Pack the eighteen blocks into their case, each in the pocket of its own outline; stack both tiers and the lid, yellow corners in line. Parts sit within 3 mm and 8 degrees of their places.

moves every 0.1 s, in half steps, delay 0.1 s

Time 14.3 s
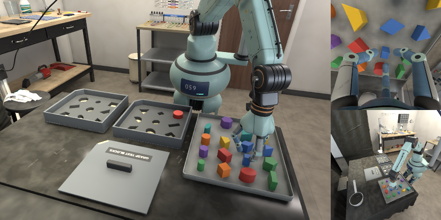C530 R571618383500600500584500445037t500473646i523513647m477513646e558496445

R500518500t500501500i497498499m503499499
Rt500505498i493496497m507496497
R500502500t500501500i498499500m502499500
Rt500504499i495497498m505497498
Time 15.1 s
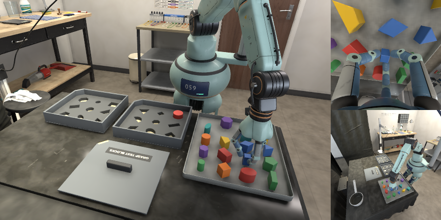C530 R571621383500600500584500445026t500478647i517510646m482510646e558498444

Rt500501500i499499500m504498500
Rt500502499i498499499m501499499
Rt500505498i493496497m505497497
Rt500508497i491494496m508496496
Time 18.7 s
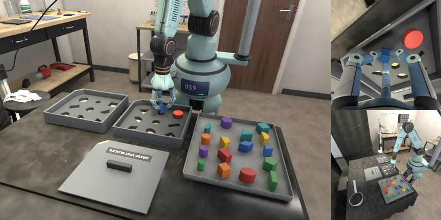C530 R501616452501600500520500402021t500481646i516509646m485509645e518470474

R500510500
R500510500
R498510500
R500510500
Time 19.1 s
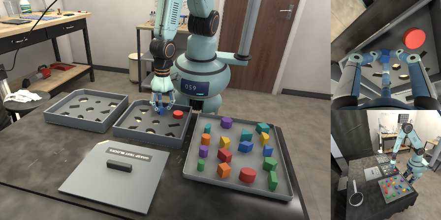C530 R501618452501600500519500402021t500481646i516509646m485509645e517472472

R500510500500502500500
R500510500
R500508500
R500504500
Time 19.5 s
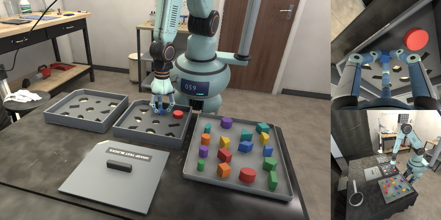C530 R501620452501600500518500402021t500481646i516509646m485509645e516473471

R500502500
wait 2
Rt500505498i494496497m504498498
Rt500502499i498499499m501499499
Rt500499500i501500500m499501500
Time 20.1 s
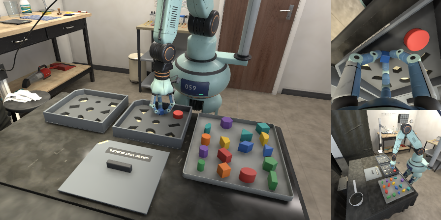C530 R501620452501600500518500402022t500480646i516509646m484509646e516474471

R500496502t500497500i503501500m497501500
R500486502t500496500i503502500m497502500
R500474500
R503462495i503502500m498502500
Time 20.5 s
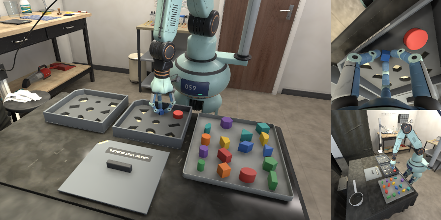C530 R500618452501600500519500402028t500477646i519511646m482510646e517473472

R509458488500498500500t500499500m498502500
R521472468500496500500i502501500m498501501
R532488446500492500500t500499500m498501501
R544498427500490500500
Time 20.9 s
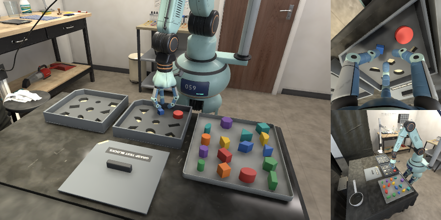C530 R504611447500600500521500402033t500476646i521512646m479512646e522468476

R551500412500488500500
R554500409500486500500
R556500409498486500500
R557500407499486498500
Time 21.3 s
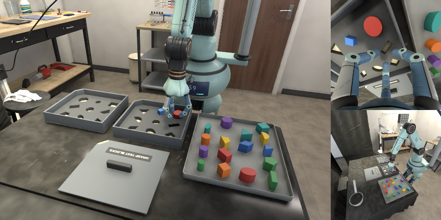C530 R516611426500600500531500405034t500475646i521513646m479513646e530472466

R554500409499488498500
R554500409498488500500
R554500411500486500500
R553508414500486500500
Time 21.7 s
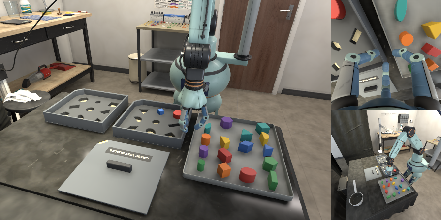C530 R527611408500600500539500408034t500475646i521513646m479513646e534477460

R547516421498488500500
R536518441498492500500
R521516466498496500500
R508510485
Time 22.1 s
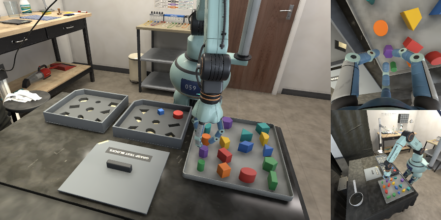C530 R536614393500600501546501411034t500475646i521513646m479513646e539486452

R503504495
hold
hold
R498514500
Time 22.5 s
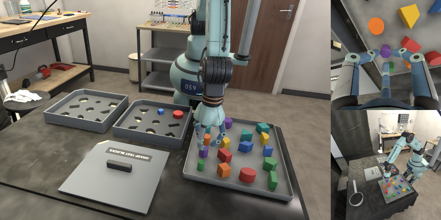C530 R537615392500600500546500411034t500475646i521513646m479513646e540488450

R498528500
R500530500
R500520500
R500510500
